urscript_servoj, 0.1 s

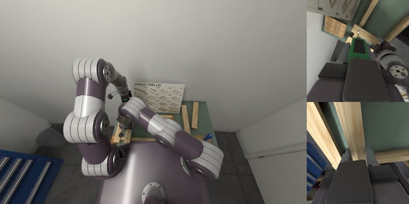R joints -57 81 -15 89 0 23 60, 316 200 61, 1 1 -100, -5 -100 -1, 44. L joints 0 26 26 95 -1 32 -72, 455 195 242, 0 1 -100, -96 -29 -1, 46. Torso joints 861. Base. Camera 15 2 905, 56 0 -83, 0 -100 0
servoj([-0.9899, 1.4197, -0.2543, 1.5542, -0.0015, 0.4035, 1.0394]) # right
rq_move(135) # right
servoj([0.0046, 0.4557, 0.4601, 1.6550, -0.0231, 0.5668, -1.2564]) # left
rq_move(130) # left
set_torso([0.861])
set_base([0.000, 0.000, 0.0000])

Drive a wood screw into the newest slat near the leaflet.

servoj([-0.9901, 1.4188, -0.2541, 1.5554, -0.0017, 0.4027, 1.0396]) # right
rq_move(162) # right
servoj([0.0049, 0.4620, 0.4667, 1.6553, -0.0234, 0.5536, -1.2563]) # left
rq_move(156) # left
set_base([0.000, 0.000, -0.0001])
